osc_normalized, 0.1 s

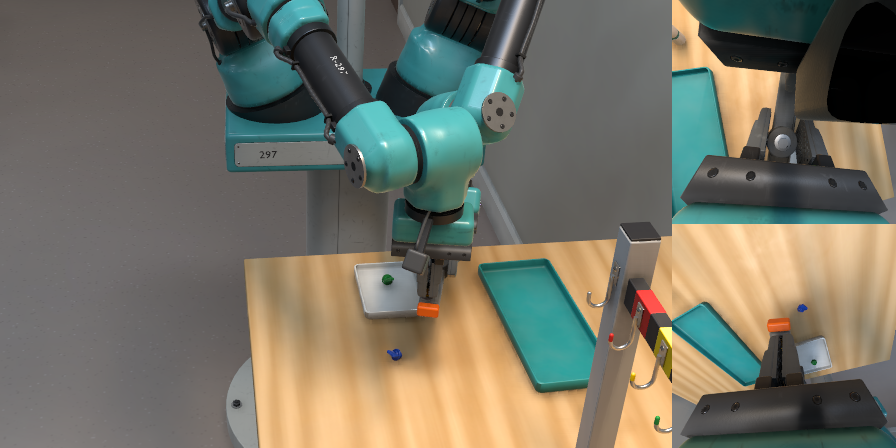R 765 22 135, 0 0 -100, -18 -98 0, 3. L 707 42 117, 62 -16 -77, -26 -97 0, 32. Camera 1777 -190 868, -84 8 -54, 8 100 2

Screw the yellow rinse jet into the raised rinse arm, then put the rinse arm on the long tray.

[0.000, 0.000, -0.002, 0.001, 0.002, -0.309, 1.00, 0.000, 0.000, 0.000, 0.000, 0.000, 0.000, 1.00]
